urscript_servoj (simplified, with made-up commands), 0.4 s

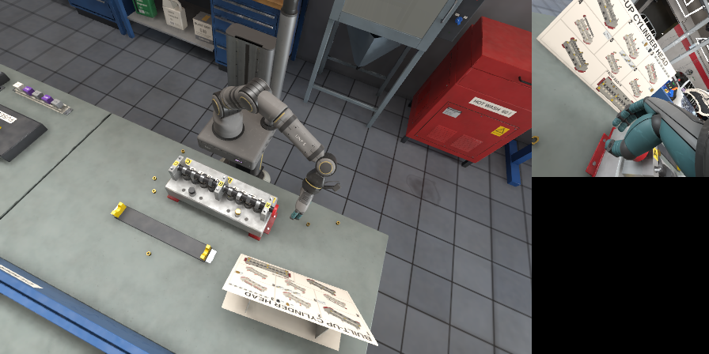R joints -56 37 19 75 -51 74 92, 342 433 152, -1 -10 -99, 99 -10 0, 23, tips 13 22 104, 20 57 105, 5 57 105. Torso joints 563. Base. Camera 719 383 990, -47 -11 -87, -41 91 10
servoj([-0.9754, 0.6435, 0.3272, 1.3048, -0.8933, 1.2862, 1.6003])
rq_move(183)
set_thumb([0.013, 0.022, 0.104])
set_index([0.020, 0.057, 0.105])
set_middle([0.005, 0.057, 0.105])
set_torso([0.563])
set_base([0.000, 0.000, 0.0000])

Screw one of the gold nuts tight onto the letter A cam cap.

servoj([-1.0924, 0.9125, 0.3229, 1.1561, -0.9871, 1.2056, 1.8273])
rq_move(181)
set_thumb([0.013, 0.021, 0.104])
set_index([0.020, 0.058, 0.105])
